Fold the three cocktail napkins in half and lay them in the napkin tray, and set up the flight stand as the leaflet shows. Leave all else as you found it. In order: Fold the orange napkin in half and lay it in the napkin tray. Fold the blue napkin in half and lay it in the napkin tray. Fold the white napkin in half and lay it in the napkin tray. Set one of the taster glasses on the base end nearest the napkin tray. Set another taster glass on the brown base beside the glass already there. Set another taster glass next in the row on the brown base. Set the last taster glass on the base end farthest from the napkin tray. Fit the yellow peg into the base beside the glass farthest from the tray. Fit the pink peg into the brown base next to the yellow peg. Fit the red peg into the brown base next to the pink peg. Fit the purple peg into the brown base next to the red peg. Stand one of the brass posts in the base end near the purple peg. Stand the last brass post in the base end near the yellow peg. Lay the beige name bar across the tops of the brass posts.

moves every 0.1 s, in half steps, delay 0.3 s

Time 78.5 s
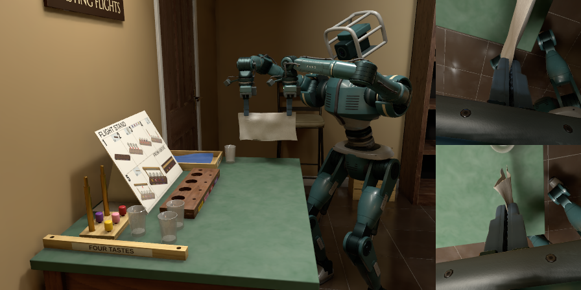C514 R527565653500600500511500599002e552512724 L573565646500600500511500599002e631519601

B498461506
B498463506
B498465505
B498467505
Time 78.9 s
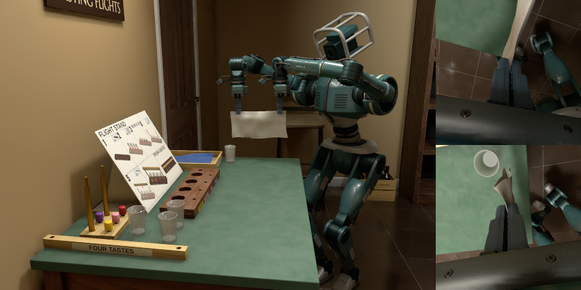C514 R519565665500600500509500600002e543512736 L564565658500600500510500600002e624519615

B498469505
B498472505
B498475504
B499479503
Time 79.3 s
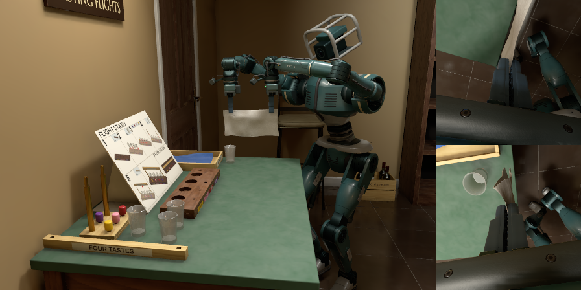C514 R511565675500600500507500600002e534512747 L557565669500600500508500600002e617519627

B499482502
B499486502
B499489502
B500494501
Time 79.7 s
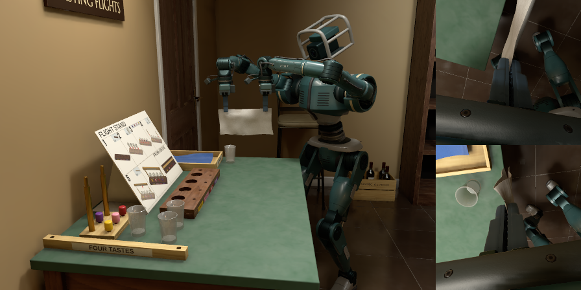C514 R506565682500600500506500600002e528512755 L551565677500600500507500600002e612519635

hold
B502497501
B506492502
B510485504
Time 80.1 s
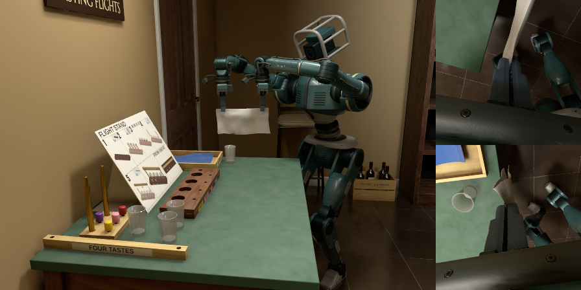C514 R503565685500600500506500600002e525512758 L549565681500600500506500600002e610519639

B514480505
B517475506
B520471507
B523468508
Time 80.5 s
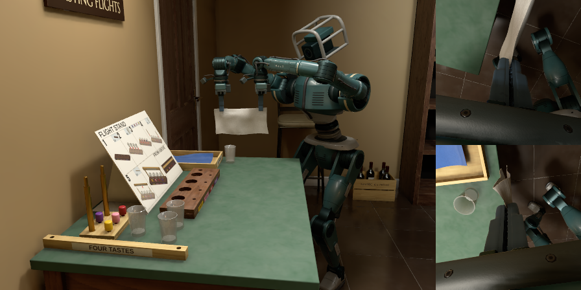C514 R500565685500600500505500600002e521512758 L546564681500600500506500600002e607519640

B525466509
B526464509
B527462510
B527462510
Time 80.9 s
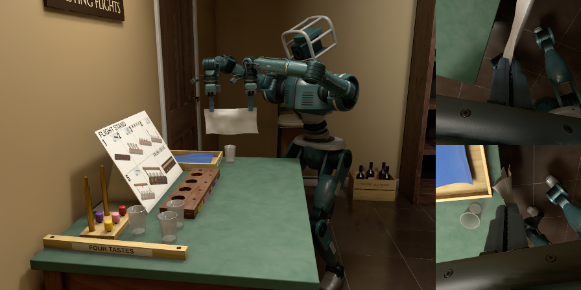C514 R485565687500600500503500600002e503512760 L531565683500600500503500600002e592519644

B527463509
B525465509
B523468508
B521471508
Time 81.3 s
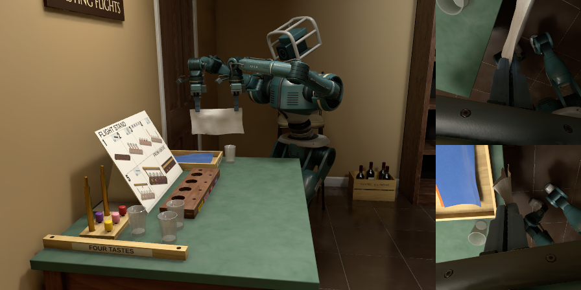C514 R468565687500600500500500600002e483512761 L514565685500600500501500600002e575519648

B518475506
B515479505
B511484504
B507490503
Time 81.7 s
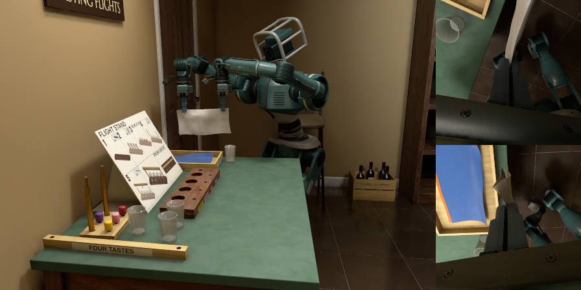C514 R455565687500600500498500600002e471512761 L501565686500600500499500600002e565519650

hold
hold
hold
hold
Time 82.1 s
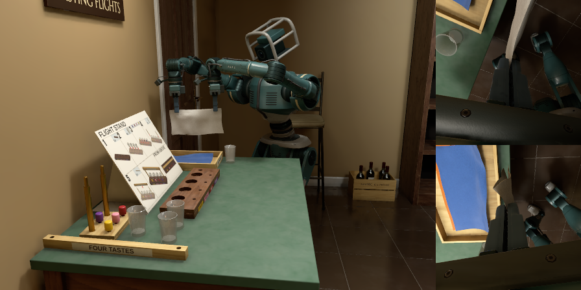C514 R447565687500600500497500600002e462512762 L493565687500600500497500600002e558519651

hold
hold
hold
hold
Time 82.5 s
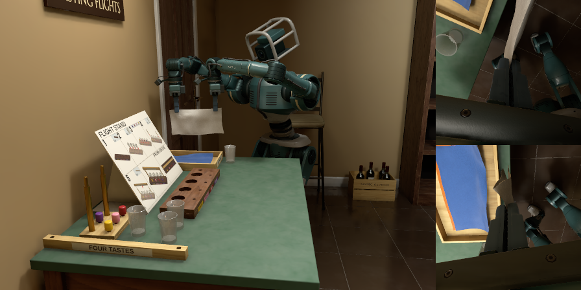C514 R448565687500600500497500600002e463512762 L494565687500600500497500600002e558519651

R495504482493502500500 L492504479493502500500
R487508464487506501500 L487508457487504501500
R484512454485506502500 L484512447485506502500
R484512454485506502500 L485512445485506502500
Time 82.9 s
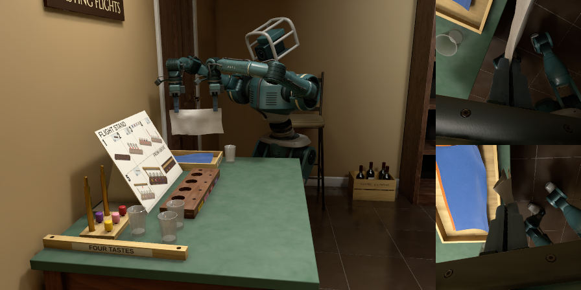C514 R448565687500600499497501600002e463513761 L494565687500600500497500600002e558519651

R484510457483506501500 L484510447483506501500
R484510454483508501500 L484510447483506501500
R484510454483508501500 L482510449483508501500
R484510454485506502500 L482510446485508502500
